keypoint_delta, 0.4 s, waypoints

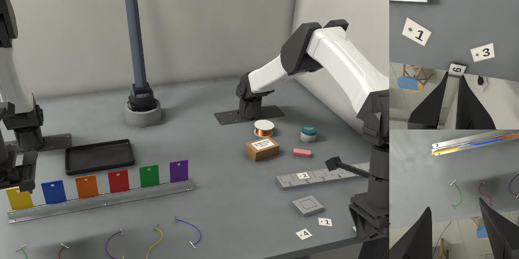R -319 454 520, 3 100 -6, 96 -1 29, 75. L 328 571 538, 7 97 -24, 97 -1 25, 20. Camera 582, 0 53 85, 100 -1 0

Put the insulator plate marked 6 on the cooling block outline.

R500500500500500501500500501 L495480521480500484487498498
